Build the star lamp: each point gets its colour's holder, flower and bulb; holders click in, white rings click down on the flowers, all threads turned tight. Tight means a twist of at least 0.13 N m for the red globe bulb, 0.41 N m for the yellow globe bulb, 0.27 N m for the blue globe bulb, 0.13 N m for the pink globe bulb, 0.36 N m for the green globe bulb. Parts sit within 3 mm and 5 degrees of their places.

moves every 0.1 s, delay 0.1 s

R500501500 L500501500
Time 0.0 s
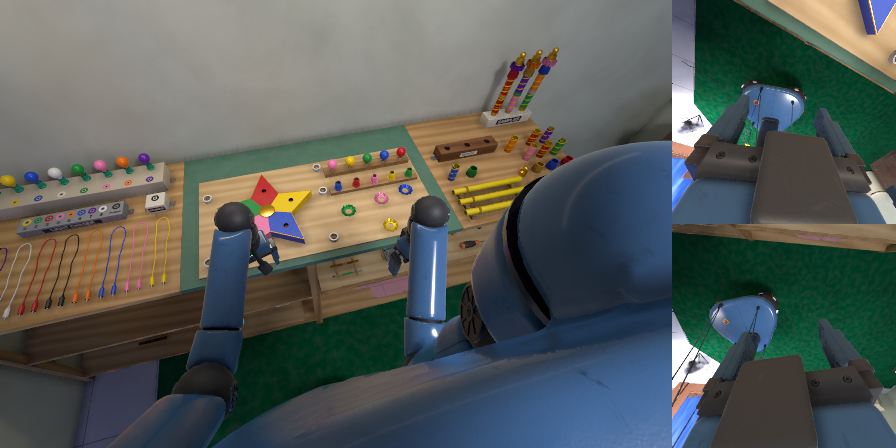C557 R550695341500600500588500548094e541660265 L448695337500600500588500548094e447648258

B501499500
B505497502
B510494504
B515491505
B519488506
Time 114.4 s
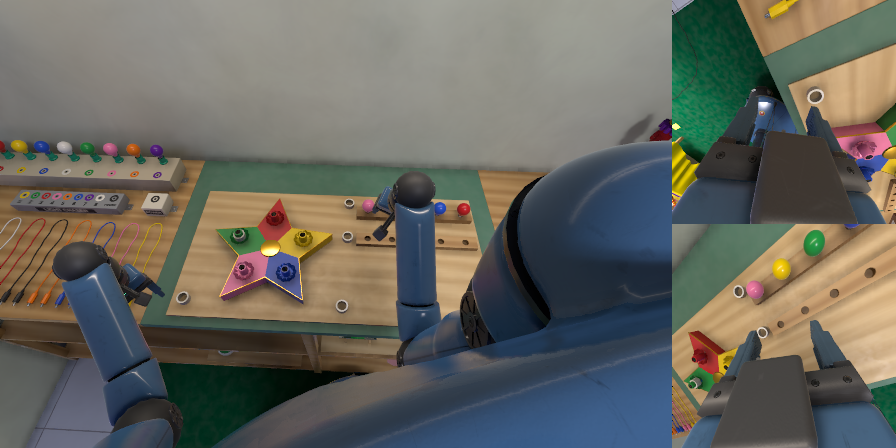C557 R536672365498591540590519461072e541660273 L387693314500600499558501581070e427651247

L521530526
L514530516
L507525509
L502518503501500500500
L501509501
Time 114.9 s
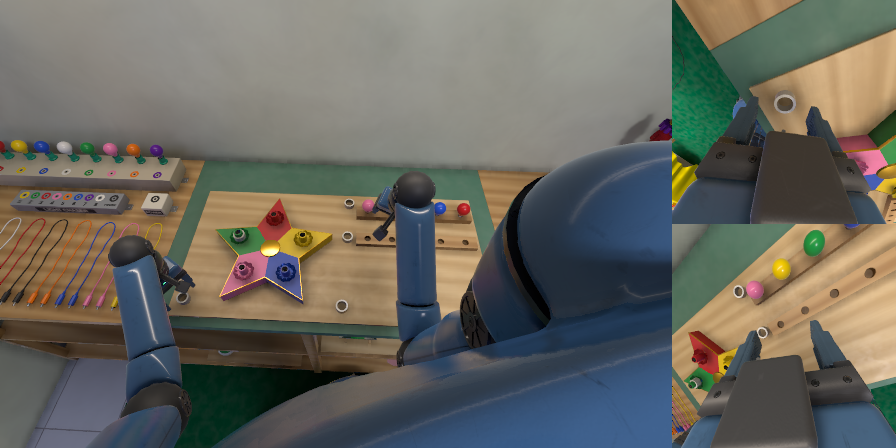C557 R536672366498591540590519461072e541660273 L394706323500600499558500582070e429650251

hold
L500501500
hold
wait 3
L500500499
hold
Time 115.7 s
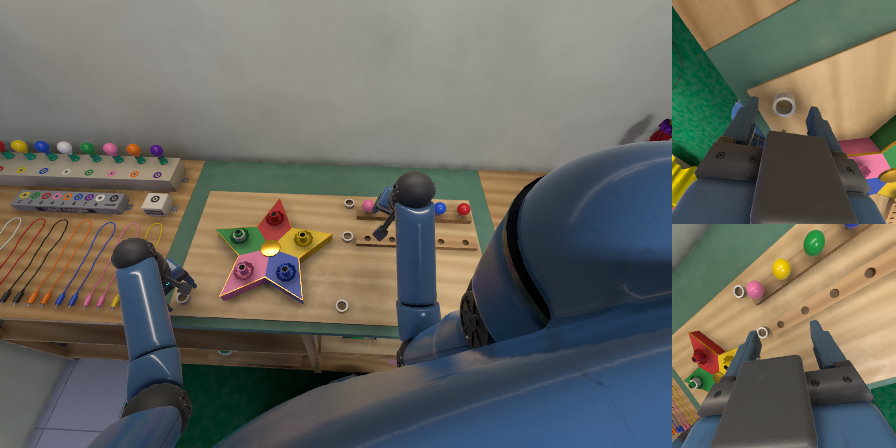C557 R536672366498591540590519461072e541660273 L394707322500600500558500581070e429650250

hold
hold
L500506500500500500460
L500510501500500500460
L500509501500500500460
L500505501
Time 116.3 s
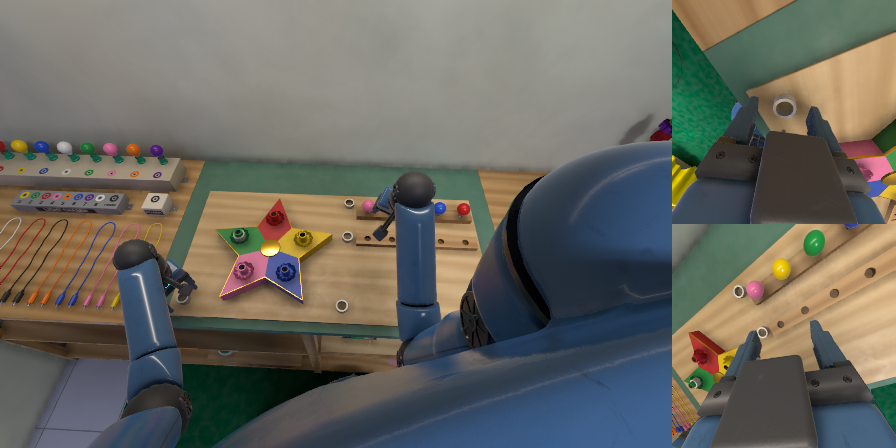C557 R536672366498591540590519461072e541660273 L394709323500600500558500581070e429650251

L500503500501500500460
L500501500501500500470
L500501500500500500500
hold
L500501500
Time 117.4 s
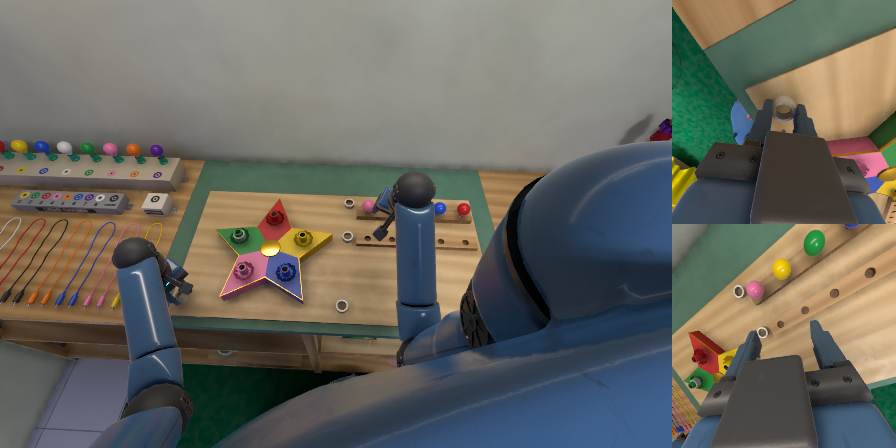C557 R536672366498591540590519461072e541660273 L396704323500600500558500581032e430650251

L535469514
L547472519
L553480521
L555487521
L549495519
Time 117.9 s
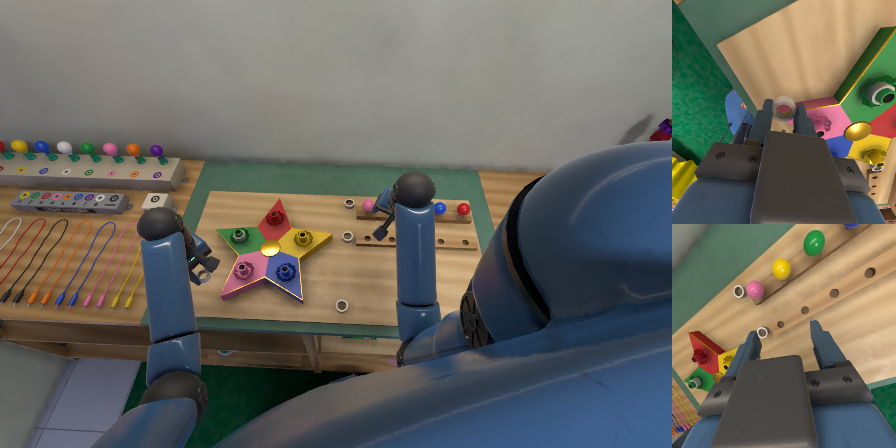C557 R536672366498591540590519461072e541660273 L419689333500600500558500581032e438648257

L540502516
L526508511
L514511505
L506509502
hold
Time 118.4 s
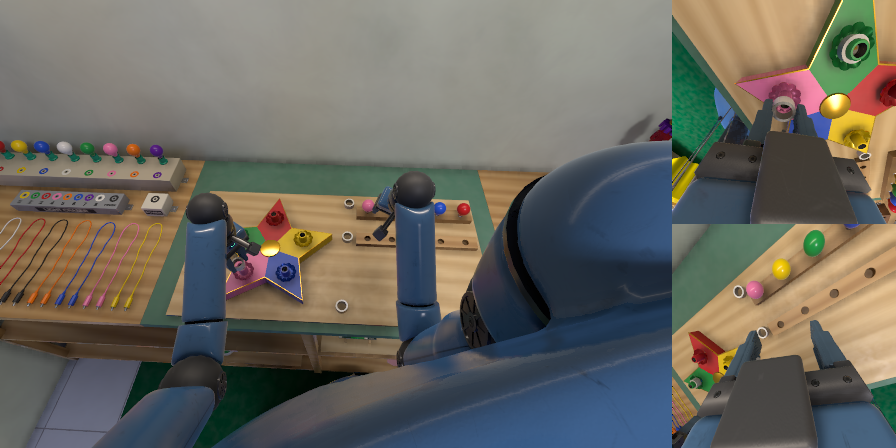C557 R536672365498591540590519461072e541659273 L436691339500600500558500581032e442647260

hold
hold
L500503499
L500505498
L500510498
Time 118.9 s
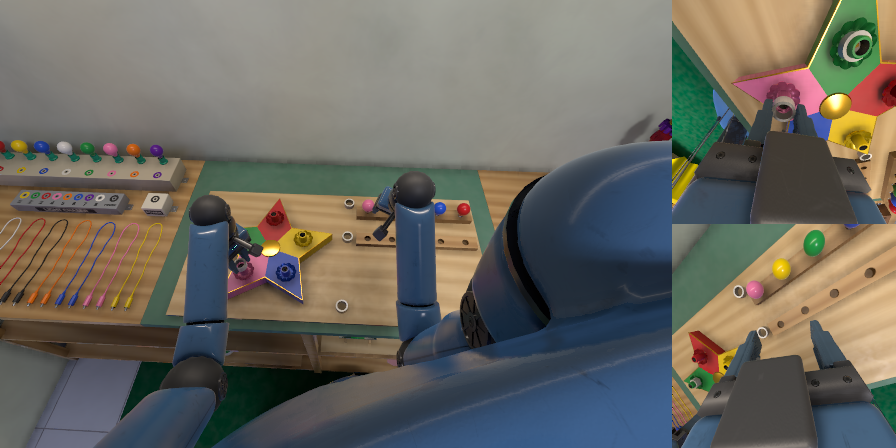C557 R536672366498591540590519461072e541660273 L436692339500600500558500581032e443647260

L500515499
L500517500
L500516500
L500515500
L500514499
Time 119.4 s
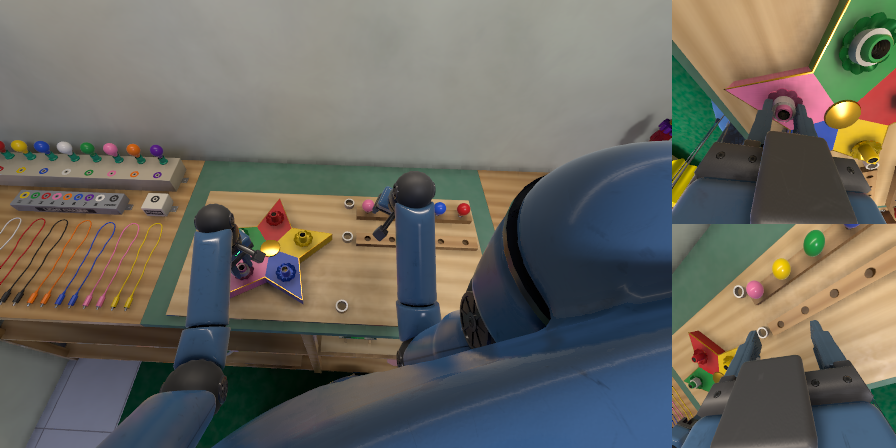C557 R536672366498591540590519461072e541660273 L436699339500600500558500581032e443647259

L500515498
L500518498
hold
hold
hold
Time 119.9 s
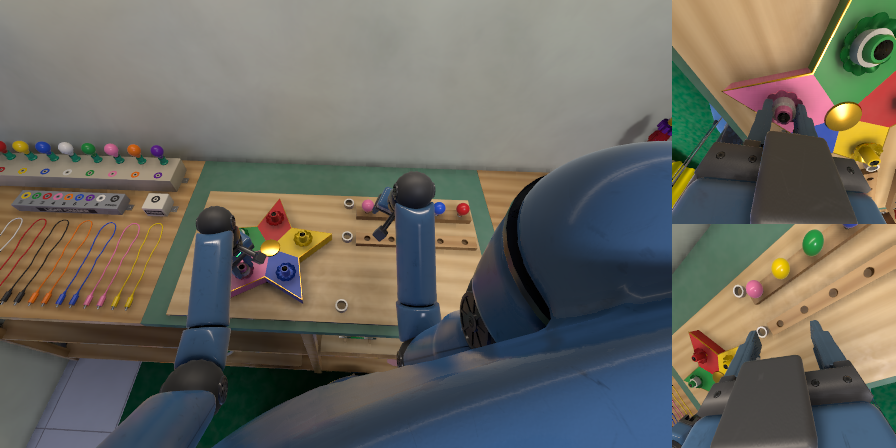C557 R536672366498591541590520461072e540660273 L435700340500600501558499582032e442647260

hold
L499508498499500500510
L499502499499500500508
L500501499
hold
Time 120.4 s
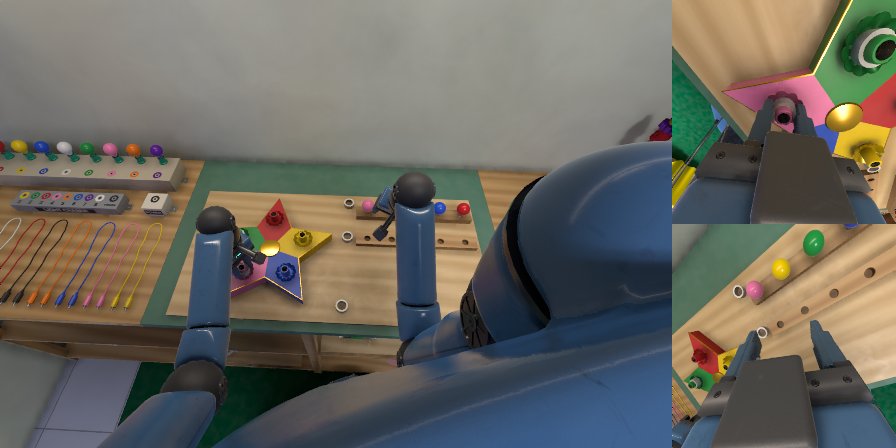C557 R536672365498591540590519461072e541659272 L436700338500600500558500582042e443647259

L500500499
L500499499
L500493500
L500489501
L500492501
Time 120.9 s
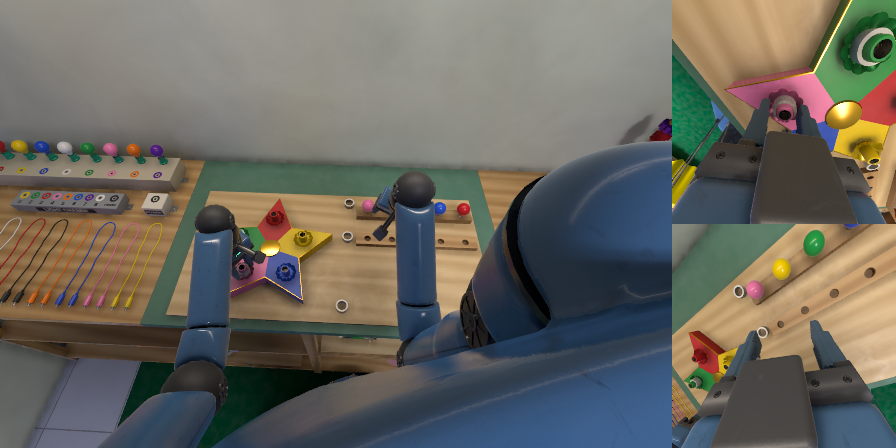C557 R536672366498591540590520461072e541659273 L436697339500600500558500582040e443647259

hold
hold
hold
L500501500500500500485
hold
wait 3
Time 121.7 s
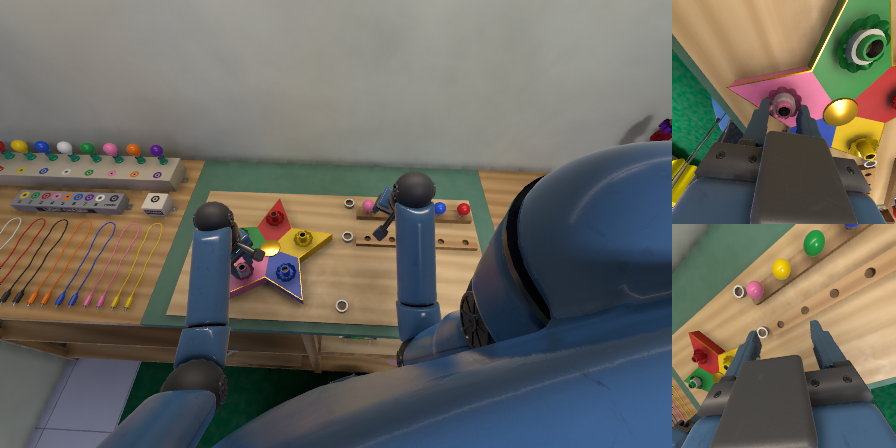C557 R536672366498591540590519461072e541660273 L436696339500600500558500582033e443647259

hold
L500504499
L500509499
L500513499
L499513499
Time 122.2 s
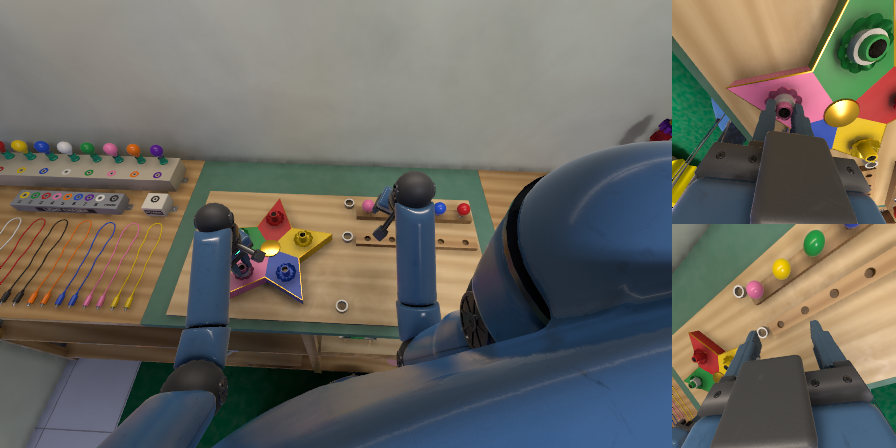C557 R536672366498591541590520461072e541659273 L436698339500600501558500582025e443647259

L499517499
L499520499
L499521498
L499521498
hold
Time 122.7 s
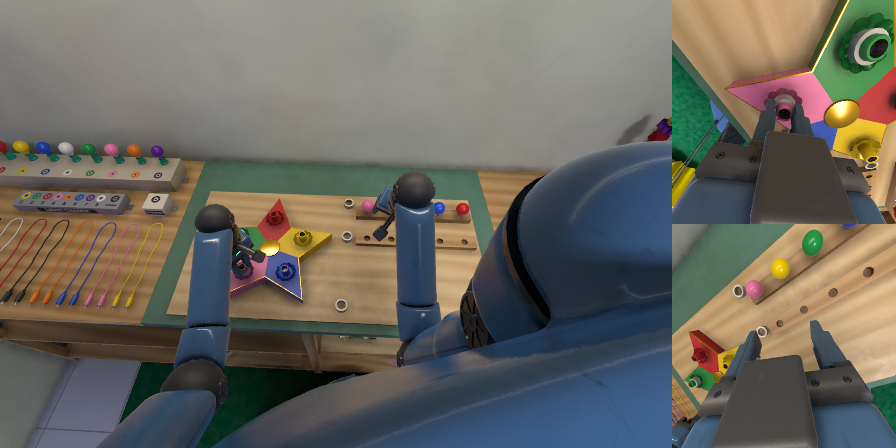C557 R536672366497591541590520461072e540660274 L435698340499600502558499582025e442647261

hold
R493509504497506503500 L499509499498500499514
R487516506493513506500 L499498499
R483522506492517507500 L497488498500497500500
R480526504492520508500 L494478496503494501500
R475530504491522508500 L489472487505492501500
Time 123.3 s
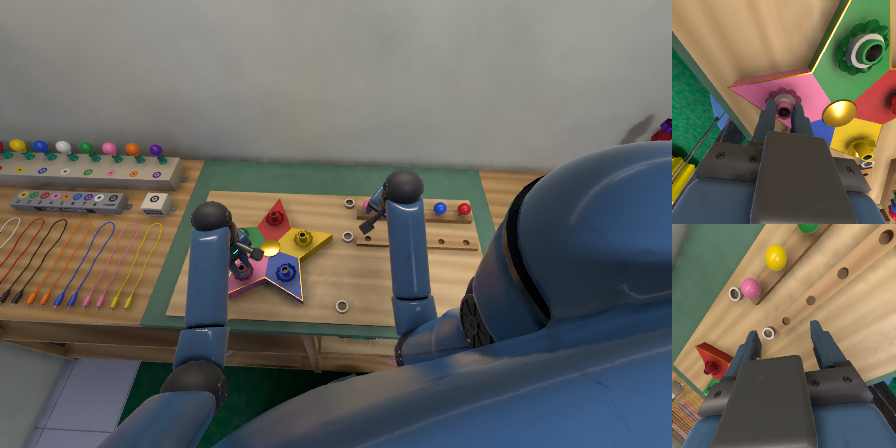C557 R530681367497595531575523438072e540659276 L435693337500600502554499584035e443648257

R472535506491524508500 L482471480505491500500
R470538508492525507500 L472473473505489500500
R470538508491525506500 L465475467506488501500
R474534507491525504500 L461479463507488502500
R479527505491523503500 L459482460507487502500
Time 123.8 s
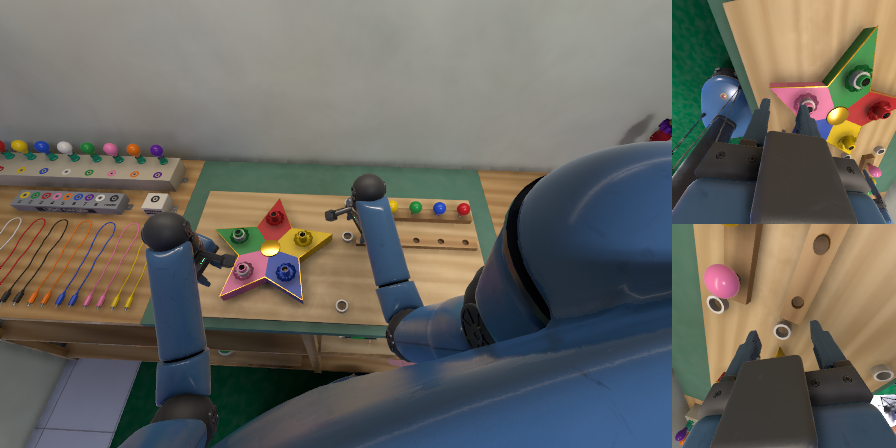C557 R514701371497599515535515408072e536657286 L419678322497599514536488593039e439654244

R486519502489519500500 L458485459507486503500
R492513499488516498500 L458487458507486503500
R496507499492509498500 L457490458506486503500
L456493457504486504500
L456495457503487504500
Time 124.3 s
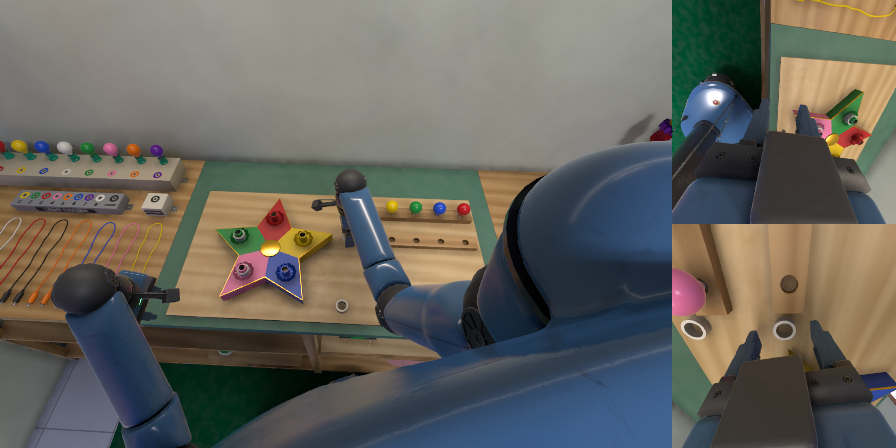C557 R509707372500600500513500401072e532654295 L395670299486596524511478597039e438658228

L456496456502487504500
L456498456502487505500
L456500457502487505500
L462503462502488505500
L468506469502490505500
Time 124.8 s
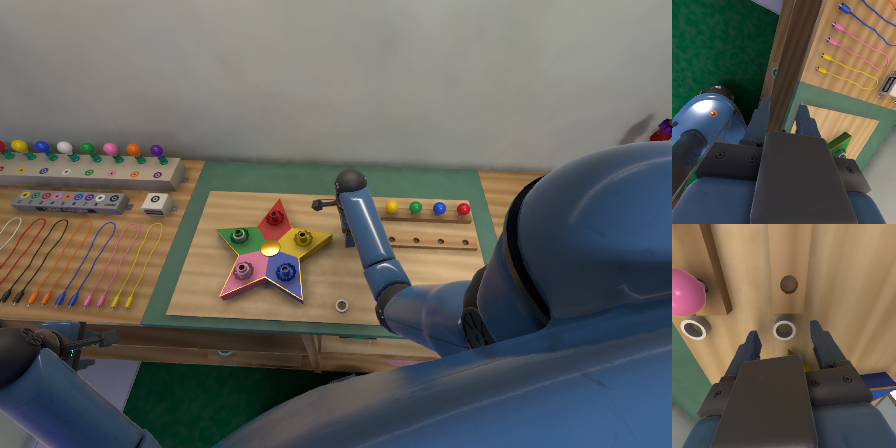C557 R509707372500600500513500401072e532654295 L372669277474593524490473596039e439659220

L478509479502491504500
L487510488502493503500
L494507495501496502500
hold
L500502500
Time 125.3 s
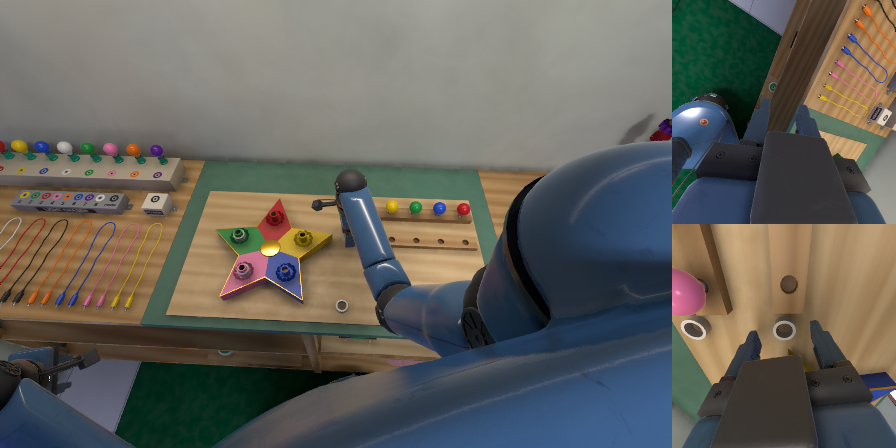C557 R509707372500600500513500401072e532654295 L365672270467591524482469593039e441660217

hold
R500502500500500500460
R500506499499500500460
R500509499499500501460
R500508500
R500505500500500500460
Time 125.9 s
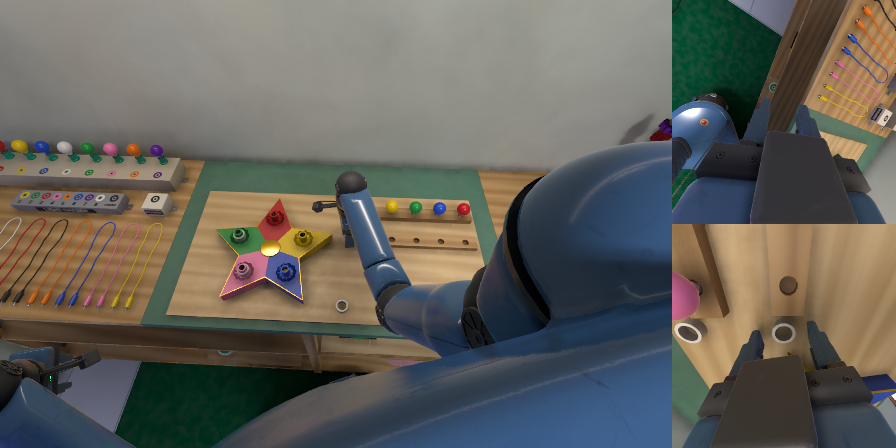C557 R509709372499600499513499401049e532654295 L365672270467591524482469593039e441660217

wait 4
R500501500500500500491
hold
hold
R498493500500495500500
R496483500500490500500
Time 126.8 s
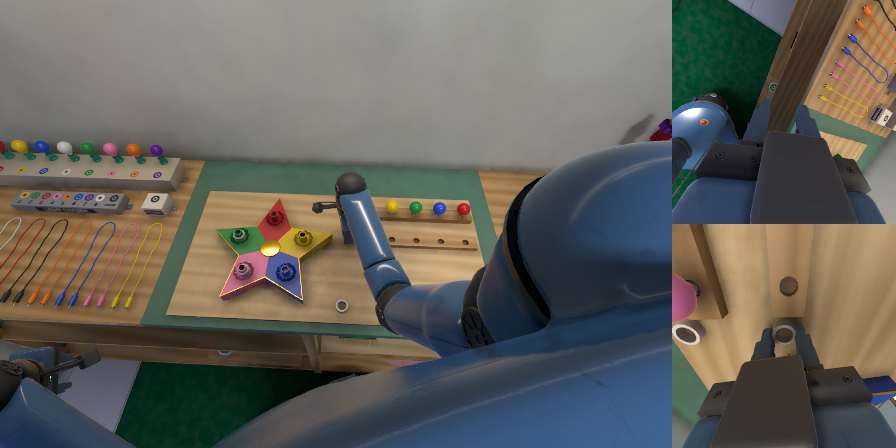C557 R509709372500600499514499401032e532654296 L365672270467591524482469593039e441660217

R491476498500487500500
R484472496500485500500
R473470494500483500500
R463471493500481500500
R457478491500481500500
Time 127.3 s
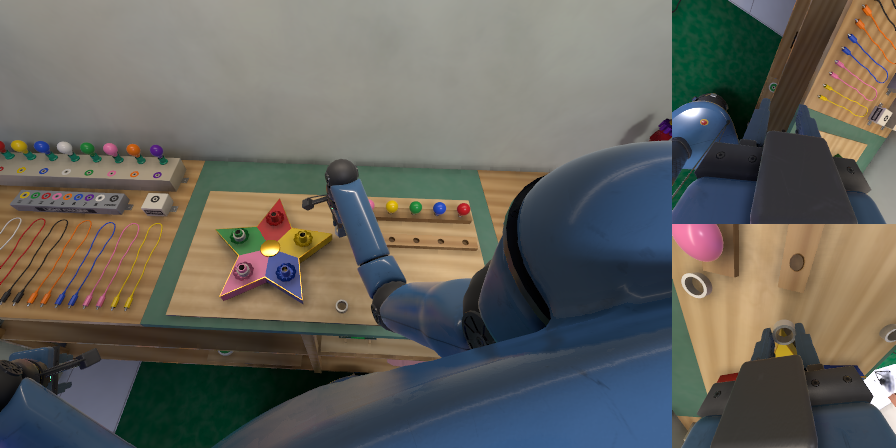C557 R499694370500600500541500409032e527653298 L365672270467591524482469593039e441660217

R454485490499481500500
R458493490499482500500
R465499493500484501500
R478506496500486501500
R488509498500489501500
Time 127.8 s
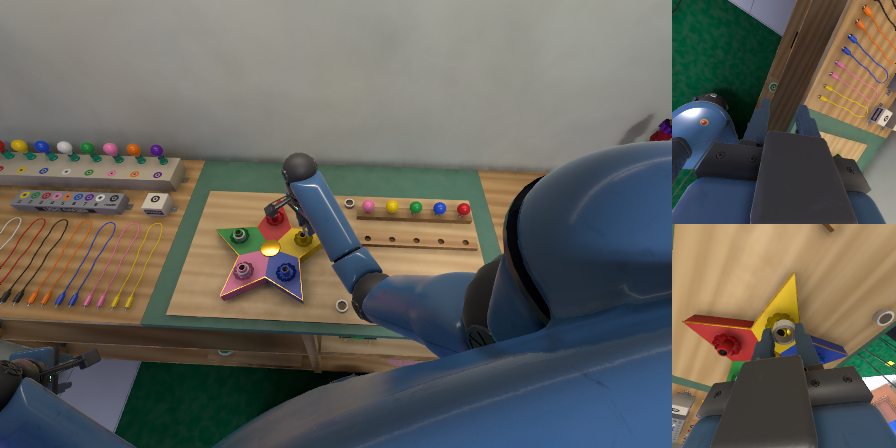C557 R478688365500600500570499428032e519650300 L365672270467591524482469593039e441660217

R496508498500494500500
R499503499500498500500
R500501500
hold
R501502500
R501504500
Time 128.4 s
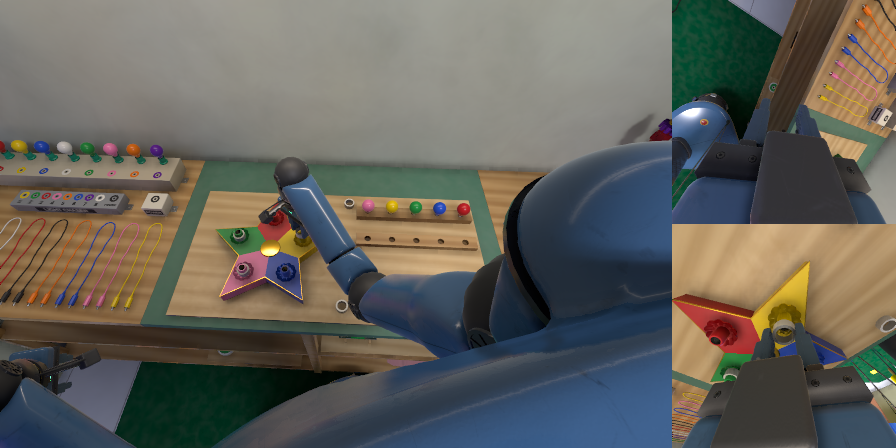C557 R475691365500600499575500434032e518650300 L365672270467591524482469593039e441660217

R502506501501500500500
R501510501
R500515500
R500516500
R500515500
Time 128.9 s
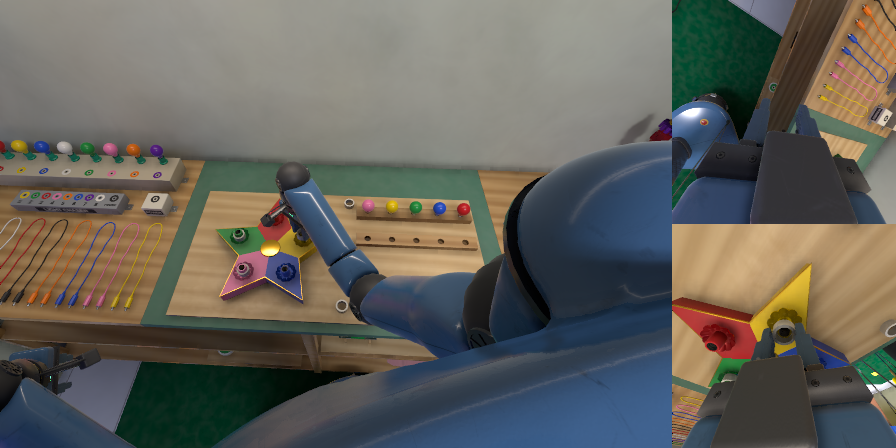C557 R476696365500600500575500434032e519650299 L365672270467591524482469593039e441660217

R500511500
R500506500
hold
R500504500 L500501500
hold
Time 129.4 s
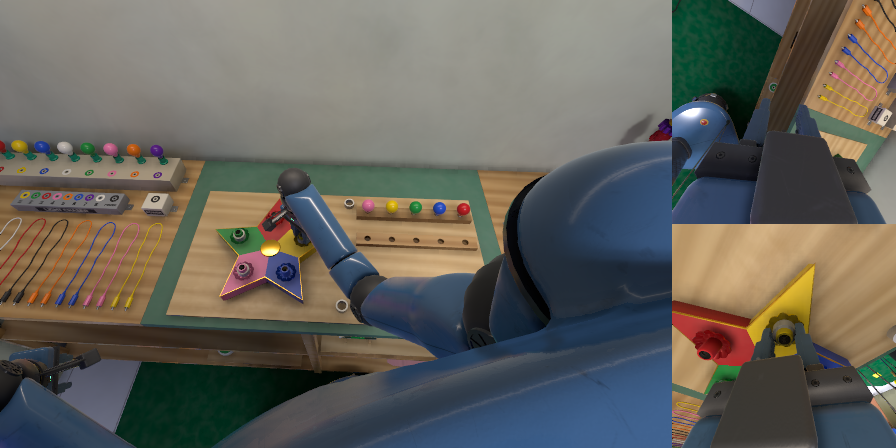C557 R476699365500600500575500434032e519650299 L365672270467591524482469593039e441660217

hold
R500503500500500500510
R500502500500500500508
R500501500
hold
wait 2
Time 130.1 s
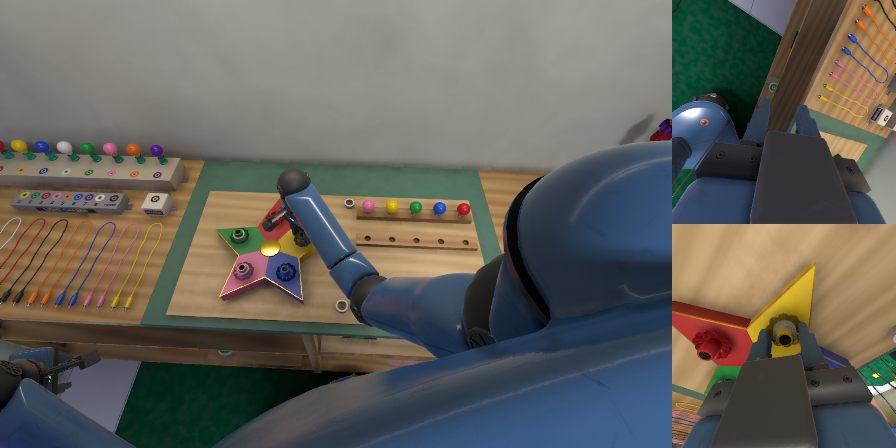C557 R476699365500600500575500434040e519650298 L365672270467591524482469593039e441660217

R500496500
R500493500
R500495500
hold
hold
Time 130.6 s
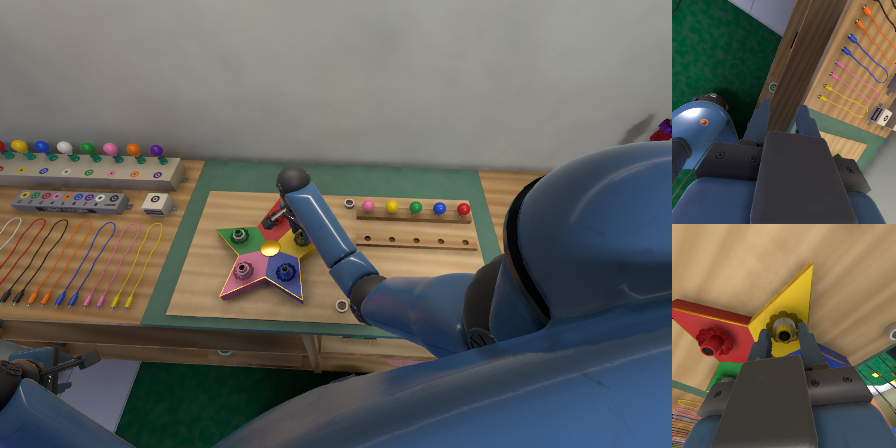C557 R476697365500600500575500434040e519650299 L365672270467591524482469593039e441660217

hold
R500501500500500500486
hold
hold
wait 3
R500504500
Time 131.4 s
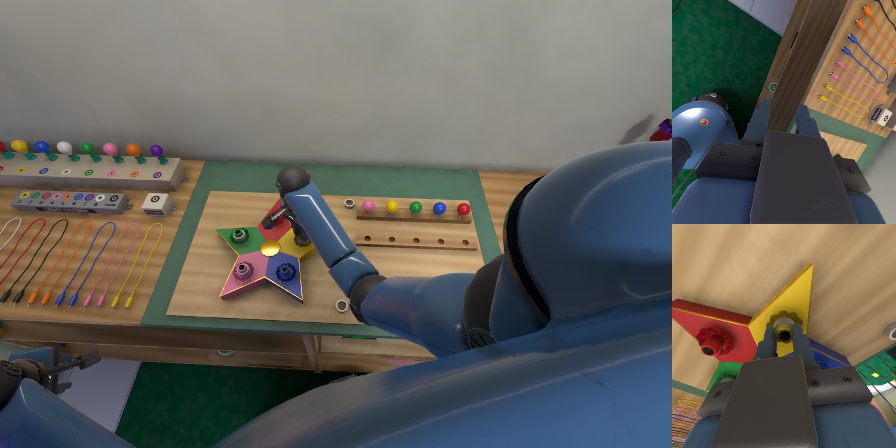C557 R476697365500600500575500434026e519650299 L365672270467591524482469593039e441660217

R500509500
R501512499
R501513499
R501517499
R501519499
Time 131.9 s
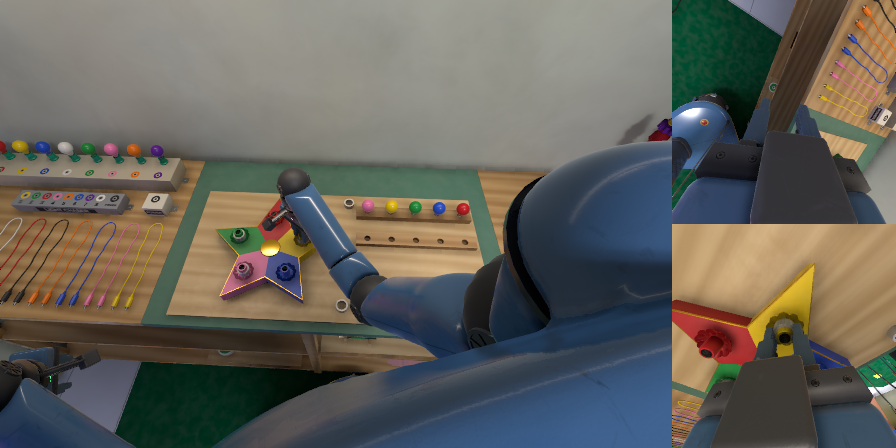C557 R475698366500600501575501434026e519651300 L365672271467591524482469593039e441660218

R501521499
hold
hold
R501509499498500500540
R501498499498500500540
R502488496499499500540
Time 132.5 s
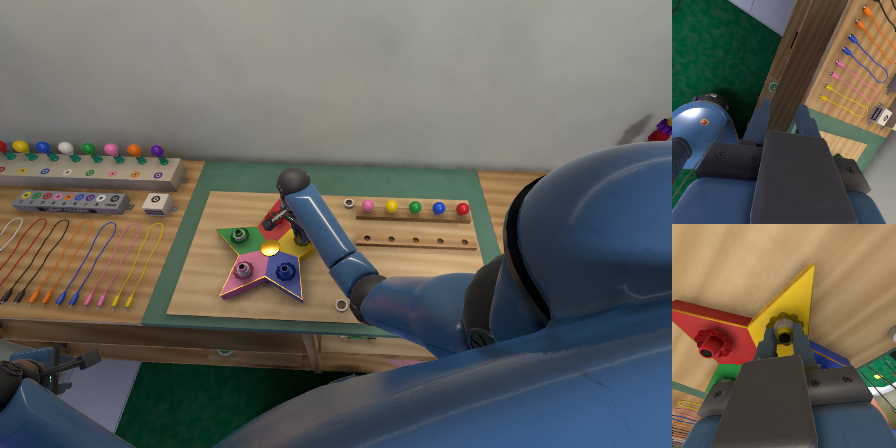C557 R476698365500600500575500434026e519651299 L365672270467591524482469593039e441660217

R505479491501497500538
R511477480502496501500
R517479470503496502500
R524486460504495503500
R529495452505495503500
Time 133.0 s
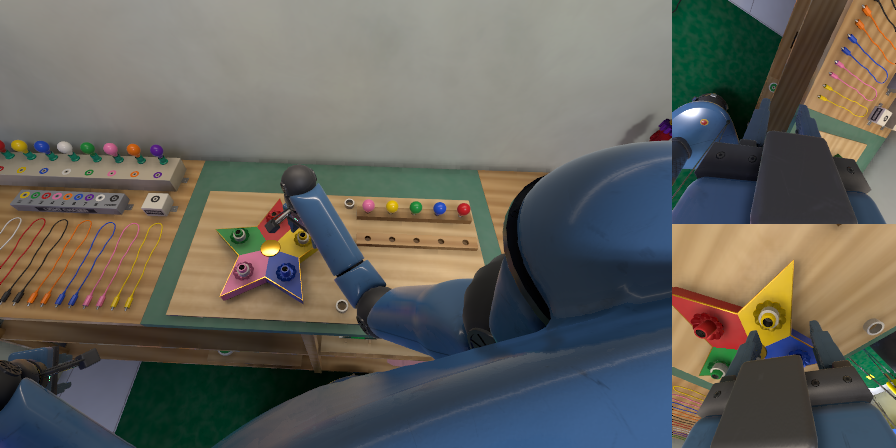C557 R482687355498600504579504439070e527656287 L365672271467591524482469593039e441660217

R531504448503495501500
R531511446499495499500
R530521448496495497500
R529529452494495496500
R522533463495495497500
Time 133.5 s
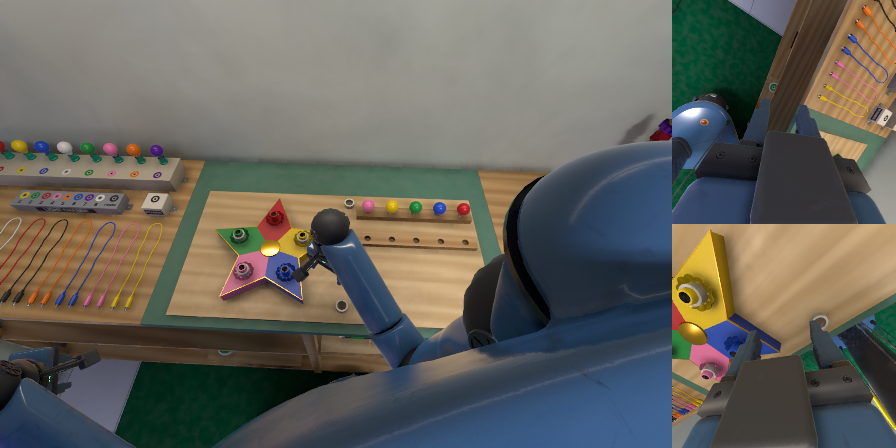C557 R498693327498600504585504447070e545660260 L365672270467591524482469593039e441660217

R515534475497495498500
R508529486499496499500
R503520494500497500500
R501511498
hold
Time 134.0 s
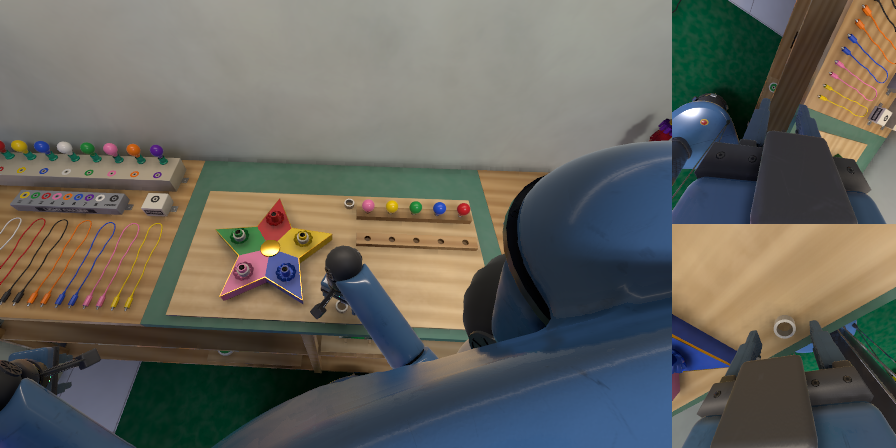C557 R504706317500600500588500453070e550658252 L365672270467591524482469593039e441660217

hold
hold
R500505500500500500460
R500509500500500500460
R500508500500500500460
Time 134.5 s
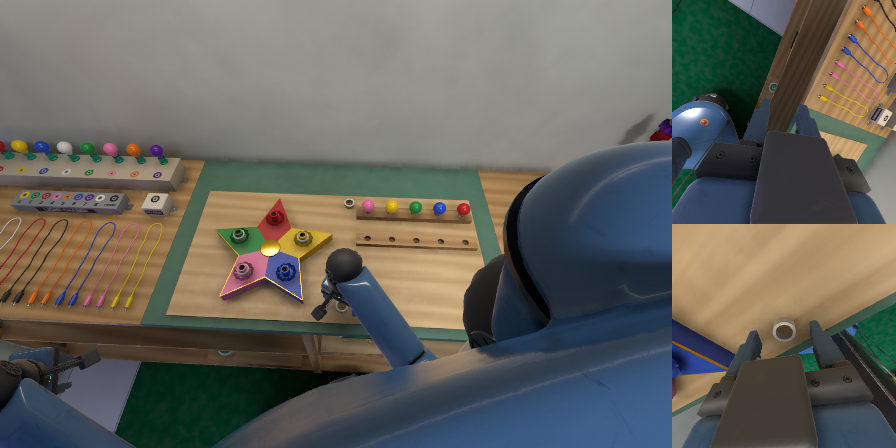C557 R504709317500600500588500453068e551658252 L365672270467591524482469593039e441660217

R500505500500500500460
R500503500500500500469
hold
hold
hold
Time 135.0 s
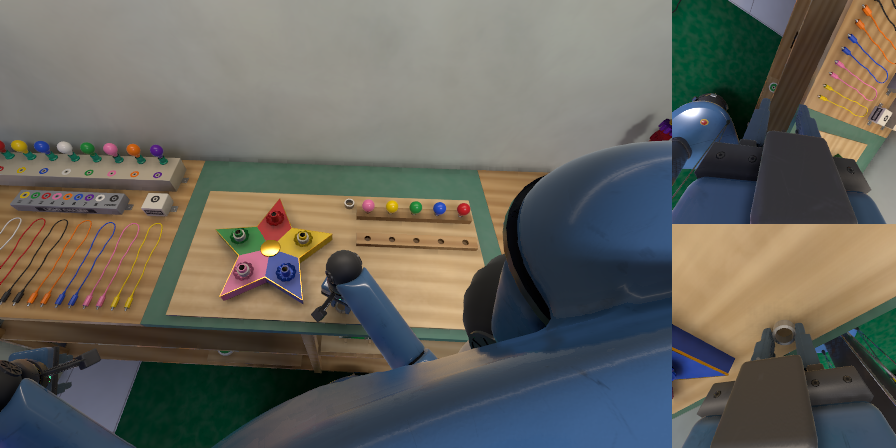C557 R504710317500600500588500453031e551658252 L365672270467591524482469593039e441660217

hold
R498490500
R495479502
R488473507
R479470512
R466469519502500502500
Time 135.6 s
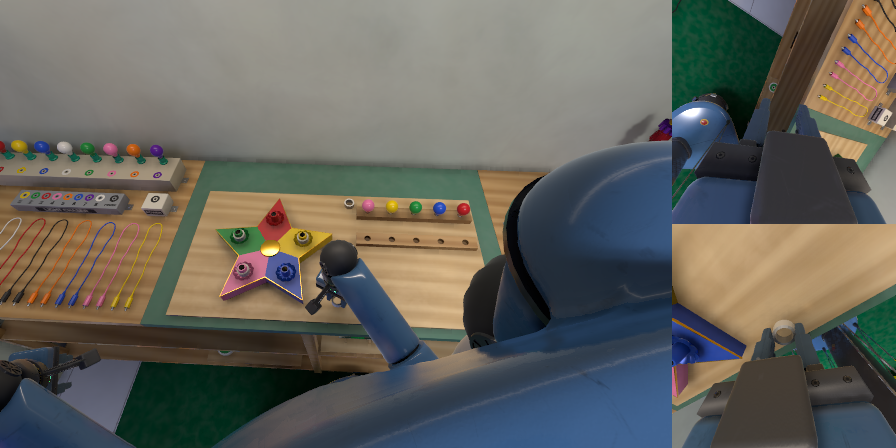C557 R499698320500600501588500453031e546659258 L365672270467591524482469593039e441660217

R455472525504500504500
R449479528503500504500
R448487528
R454494525500500500500
R463501520498500499500
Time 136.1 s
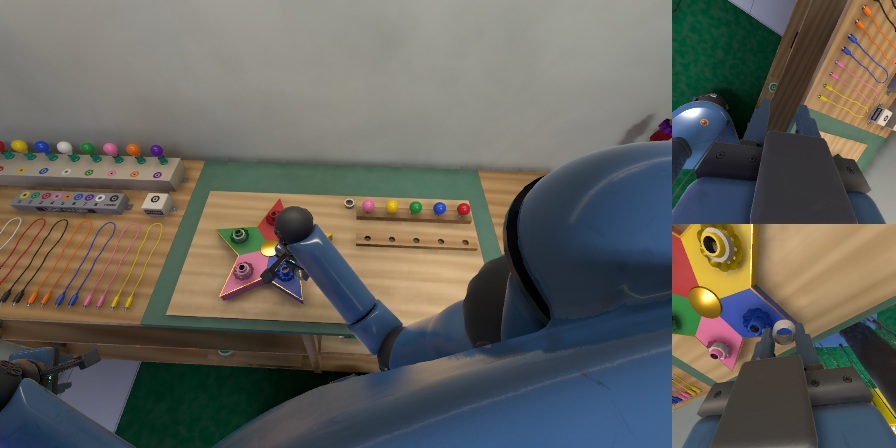C557 R473687334496600504588505453031e528658279 L365672270467591524482469593039e441660217

R476508512497500498500
R488511506497500497500
R496508502
hold
hold
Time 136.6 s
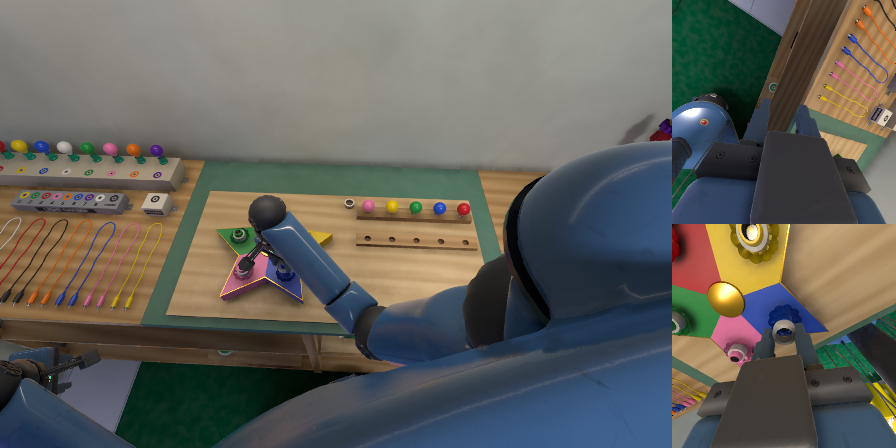C557 R465690338500600500588500453031e521655284 L365672270467591524482469593039e441660217

hold
R501504500
R501507500499500499500
R500511499
R500515500
